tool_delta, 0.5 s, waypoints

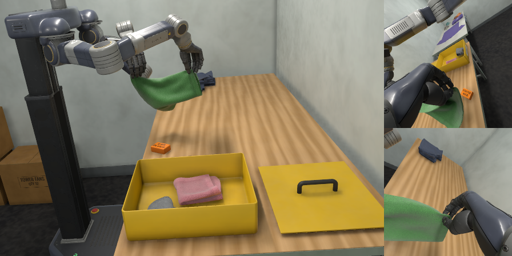R -37 335 1459, 2 100 7, 36 -7 93, 1, tips 17 43 122, 22 59 125, 4 58 125, -13 53 122, -28 55 109. L -273 336 1463, 8 97 -22, -32 24 92, 0, tips 16 -44 122, 22 -59 126, 4 -56 124, -12 -53 121, -27 -56 109. Base. Camera 639, -3 38 93, 100 8 0

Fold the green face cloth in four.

R501499514500500500499t500512495i499490497m500496498r500500500l500500500 L501503513498500500501t502487494i498512496m500501500r500500500l500500500 B500500500
